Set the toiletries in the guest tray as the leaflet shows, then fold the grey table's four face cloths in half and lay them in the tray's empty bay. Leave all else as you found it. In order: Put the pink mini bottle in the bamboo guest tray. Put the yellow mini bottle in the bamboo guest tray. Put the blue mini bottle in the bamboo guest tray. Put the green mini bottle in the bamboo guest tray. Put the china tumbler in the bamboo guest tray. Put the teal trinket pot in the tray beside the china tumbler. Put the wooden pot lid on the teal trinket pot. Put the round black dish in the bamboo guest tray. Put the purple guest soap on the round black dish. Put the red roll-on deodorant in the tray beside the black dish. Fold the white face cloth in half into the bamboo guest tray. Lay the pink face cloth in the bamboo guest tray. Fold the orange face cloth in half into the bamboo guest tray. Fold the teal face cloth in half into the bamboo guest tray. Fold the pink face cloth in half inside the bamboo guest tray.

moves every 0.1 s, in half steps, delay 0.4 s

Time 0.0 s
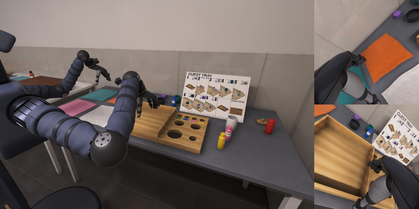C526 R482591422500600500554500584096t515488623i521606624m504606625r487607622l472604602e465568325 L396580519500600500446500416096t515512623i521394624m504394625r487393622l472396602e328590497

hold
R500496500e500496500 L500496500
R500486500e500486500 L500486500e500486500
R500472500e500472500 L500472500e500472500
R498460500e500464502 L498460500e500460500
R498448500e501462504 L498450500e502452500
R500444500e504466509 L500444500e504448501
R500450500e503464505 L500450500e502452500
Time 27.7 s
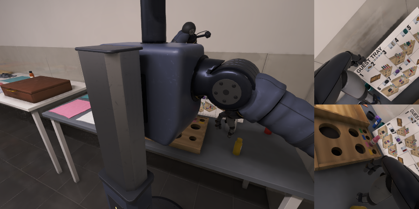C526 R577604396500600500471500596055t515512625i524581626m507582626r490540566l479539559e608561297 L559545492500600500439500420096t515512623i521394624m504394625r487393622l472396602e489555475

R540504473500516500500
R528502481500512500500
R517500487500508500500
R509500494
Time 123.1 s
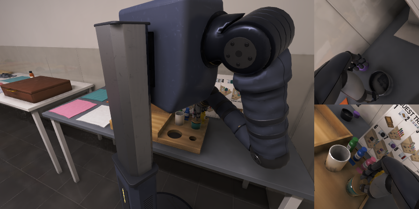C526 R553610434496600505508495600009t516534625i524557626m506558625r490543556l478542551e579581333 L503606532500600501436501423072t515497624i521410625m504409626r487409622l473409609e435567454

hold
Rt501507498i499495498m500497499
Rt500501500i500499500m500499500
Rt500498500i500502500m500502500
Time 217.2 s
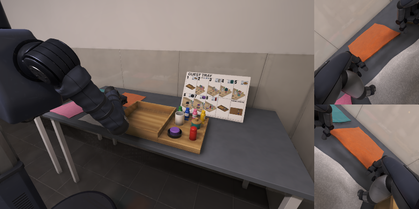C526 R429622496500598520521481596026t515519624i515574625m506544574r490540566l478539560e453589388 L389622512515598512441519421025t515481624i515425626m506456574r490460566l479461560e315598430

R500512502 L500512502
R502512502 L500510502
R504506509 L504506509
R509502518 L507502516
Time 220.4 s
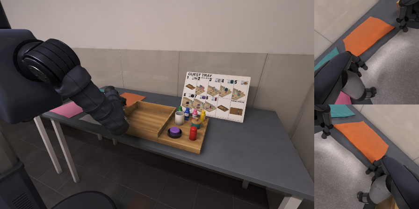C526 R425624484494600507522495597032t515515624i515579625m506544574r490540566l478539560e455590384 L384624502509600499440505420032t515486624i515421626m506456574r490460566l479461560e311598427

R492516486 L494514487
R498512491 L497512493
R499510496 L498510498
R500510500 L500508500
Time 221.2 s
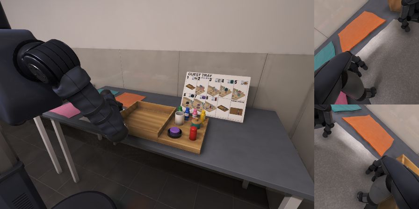C526 R422628477492600504522498598032t515515624i515579625m506544574r490540566l478539560e454593378 L381628496508600497440502420032t515485624i515421626m506456574r490460566l479461560e308598422

Rt501513500i500489500 Lt500488500i500512500
Ri500488500 Li500513500
Rt500512500i500489500 Lt500488500i500514500
Rt500510500i500490500 Lt500489500i500508500
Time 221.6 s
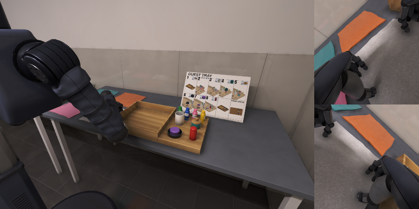C526 R422629477492600504522498598032t514514624i515579625m506544574r490540566l478539560e454593379 L381629496508600497440502420031t515485624i515422626m506456574r490460566l479461560e308598422

Rt500503499i500496499 Lt500496500i500505499
Rt501513497i502488497m500500497r500500498l501501498 Lt501488497i502514496m500500498r500500498l500500499
Rt502522493i503480493r500500497 Lt502479493i504523492m500500497r500500497l500500497
Rt502522493i503480493m500500497l501501497 Lt502476492i504523491m500500497l501500497
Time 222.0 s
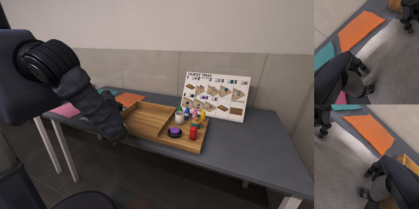C526 R422629477492600504522498598014t515526625i515566625m506544574r490540566l478539560e454593379 L381629496508600497440502420015t515476625i515435626m506456574r490460566l479461560e308598422

Rm500500497r500500497 Lt501483494m500500497r500500497
Rt501514495i503486494m500500497r500500497l500500498 Lm500500497r500500497l501499498
Rm500500497l500500498 Lt501485495i502513495m500500497l500500498
Rt501515495i503485494m500500497r500500497l500500498 Lt501487496i502512496m500500497r500500497l500500498
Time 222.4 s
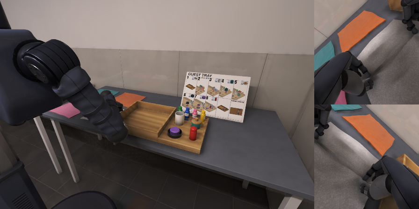C526 R422629477492600504522498598000t517538622i516556623m506544571r490540564l479540557e454593379 L381629496508600497440502420000t516466623i517448623m506456572r490460563l479461557e308598422

Rt500514495m500500497l500501498 Lt501490497i502510497m500500497l500500498
Rt500512496i501486495m500500497r500501497l500501498 Lt500492498i501507498m500500497r500499497l500499498
Rt499510497i500488496m500500497r500501497l500501498 Lt500494499i501504499m500500497l500499498
Rt499507498i500491497m500500497l500501498 Lt499496500i500502500m500500497l500499498
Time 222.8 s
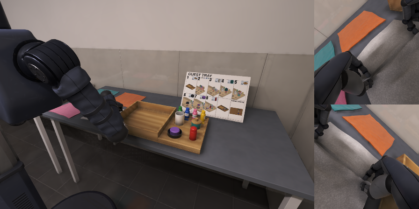C526 R422629477492600504522498598000t518538622i518556623m506544568r490540561l479540555e454593379 L381629496508600497440502420000t516466623i517448623m506456568r490460560l479460555e308598422

Rt499505499i500494498m500501498r500501498l500501498 Lt499497500i500501500m500500499r499498499l500499499
Rt499503499i500496499 Lt499498500m500500502r499499501l500500501
Rt499501500i500498500m500501500r500501500 Li500501500m500500503r500500502l500501502
Rt499500500i500499500m500500502r500500502l501499501 Lm500500504r500501504l501501503
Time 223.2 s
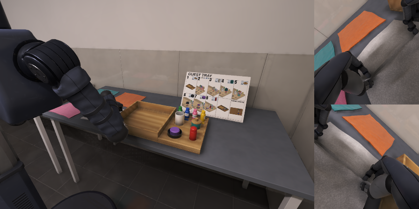C526 R422629477492600504522498598000t517538623i517556624m506544564r490541557l478541552e454593379 L381629496508600497440502420000t516466624i517448624m507456564r490459558l479459552e308598422

Rt499499501i500499500m500499503r500500503l501499503 Lt499499499m500501504l501501503
Rm500499504r500499504l501499504 Lt499499500i500501500m500501504r500500503l501501503
Rm500499505r500499504l500499504 Lt499498500i500502500r500500503
Rt500507498i501492498l500499502 Lt500492498i501507498r500500501
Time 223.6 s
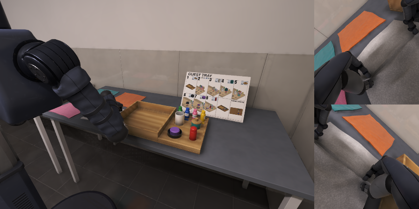C526 R422629477492600504522498598000t516537623i516557625m506545563r490542557l478542551e454593379 L381629496508600497440502420000t516466624i517447625m507456567r490459560l478460554e308598422

Rt501514495i502486495m500500501r500500499l500500499 Lt501484495i503514494m500499498r500500499l500499499
Rt501518493i503482492m500500497r500500497 Lt502479492i504519491m500500497r500500497l500500498
Ri503482492l501501498 Lm500500497
Rm500500497r500501497l500501498 Lm500500497r500500497l500499498
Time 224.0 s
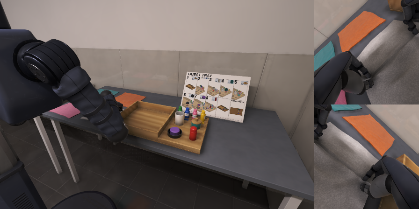C526 R422629477492600504522498598000t516536624i516556625m506543569r490541562l478540556e454593379 L381629496508600497440502420000t516466625i517448625m507457571r490459563l479461557e308598422

Rm500500497l500501498 Lm500500497r500499497l501499498
Lm500500497l501499498
Rm500501498r499501498l500501498 Lm500500497r500499497l500499498
Lm500499498
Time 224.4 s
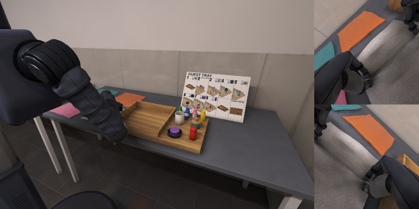C526 R422629477492600504522498598000t516538624i516555625m507544566r490541559l479541553e454593379 L381629496508600497440502420000t516465624i517449625m507457567r490459560l479460555e308598422

Rm500501499 Ll500499498
Lm500499499r499499499
Rr500501500 Ll500500499
hold
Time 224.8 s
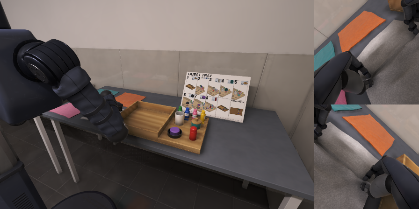C526 R422629477492600504522498598000t516538623i516555625m507545564r490542556l478542551e454593379 L381629496508600497440502420000t516465624i517449625m507456564r490458557l478459552e308598422

hold
R500496500 L500498500
R500492500 L500494500
R500490500 L500490502
R500490500 L500488502
R500488500 L500486500
R500486500 L500484500
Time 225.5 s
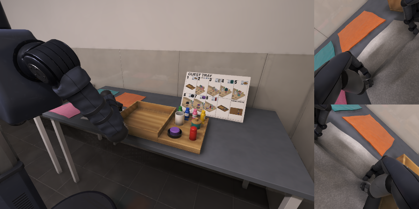C526 R422628477492600504522498598000t516538624i516555625m507545563r490543556l478542551e454592379 L381628496508600497440502420000t516465624i517449625m507455563r489457556l478458551e308598422

R500478500 L500478500
R500470500 L500468500e509500508
R500462500 L500462500498500502500
R500458500 L502460500
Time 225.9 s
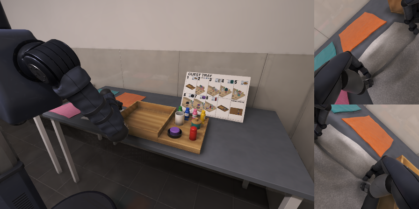C526 R422625477492600504522498598000t516538624i516555625m507545563r490543556l478542551e454592379 L381625496508600497440502420000t516465624i517449625m507455563r489457556l478458551e308598423

R500458500498500502500 L502458500
R500458500 L500458500
R500458500 L500458500
R500456500 L500456500
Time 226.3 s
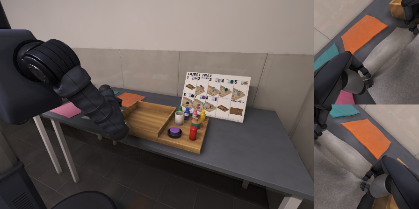C526 R422617477492600504522498598000t516538624i516555625m507545563r490543556l478542551e455591381 L381617496507600496440501420000t516465624i517449625m507455563r489457556l478458551e310598425

R500456500 L500458498
R500458500498500500500e508488522 L500458500
R500458500 L500458500498500502500
R498458500 L502458500
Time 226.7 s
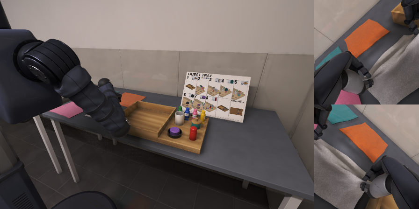C526 R422609477492600503522499598000t516538624i516555625m507545563r490543556l478542551e456590385 L381609496507600496440501420000t516465624i517449625m507455563r489457556l478458551e311597429

R500458502 L502458500
R500460500e516480523 L500460500
R500466500e524476523 L500468500
R500478500e519480516 L500478500
